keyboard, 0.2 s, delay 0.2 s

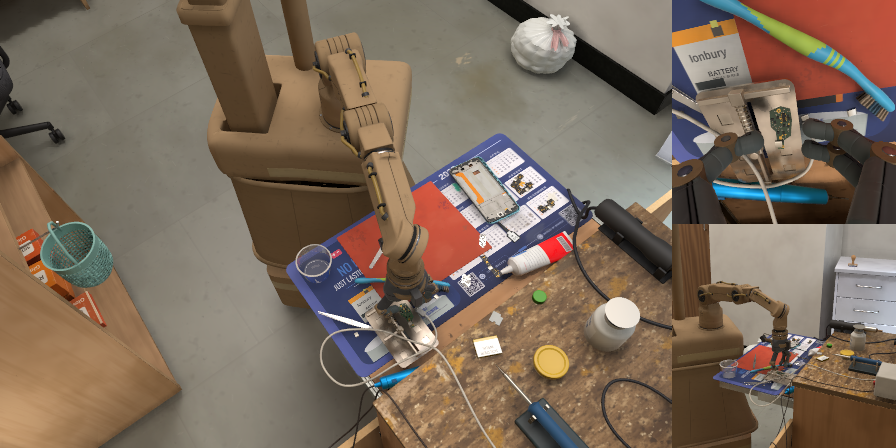R 28 946 386, 1 100 -3, 90 1 43, 27, tips 0 -22 109, 10 20 109, -10 19 110. Camera 981, -9 85 51, 99 10 0

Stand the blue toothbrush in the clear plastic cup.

> d1 r7 w8 k2 q6 j3 x3 thumb 0 2 -1 index 0 -2 0 middle 0 -3 0
